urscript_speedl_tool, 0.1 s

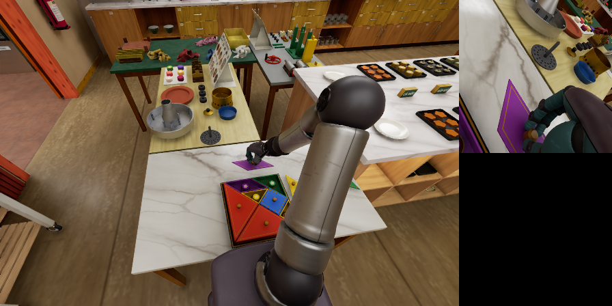R 112 704 541, 1 100 1, -63 0 78, 9, tips 15 35 124, 24 59 125, 6 59 125, -10 42 56, -22 42 51. Base. Camera 826, 0 76 65, 100 0 0

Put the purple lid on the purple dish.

speedl(in_tool([0.182, -0.092, 0.031, -0.01, 0.04, 0.01]), a=5)
rq_move(255)
set_thumb([0.000, 0.000, 0.000])
set_index([0.000, 0.000, 0.000])
set_middle([0.000, 0.000, 0.000])
set_ring([0.000, 0.000, 0.000])
set_little([0.000, 0.000, 0.000])
set_base([0.000, 0.000, 0.00])
